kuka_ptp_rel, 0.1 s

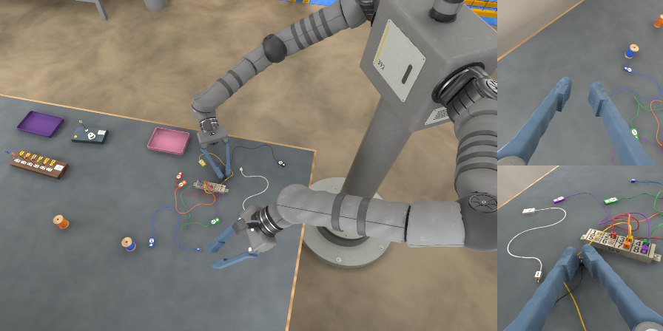R joints 54 22 -61 53 143 -74 112, 634 -9 18, -1 90 -43, 100 1 0, 6. L joints 110 49 -126 97 -144 46 64, 732 319 186, 77 0 -64, 0 -100 0, 26. Camera 730 610 1016, -16 -52 -84, -95 31 -2

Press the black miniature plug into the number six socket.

R: PTP_REL {A1 0.85, A2 0.74, A3 0.01, A4 1.19, A5 -0.44, A6 -0.23, A7 0.40}
R: GRIP(7.5)
L: PTP_REL {A1 -0.05, A2 0.00, A3 0.00, A4 -0.09, A5 0.07, A6 -0.10, A7 -0.04}
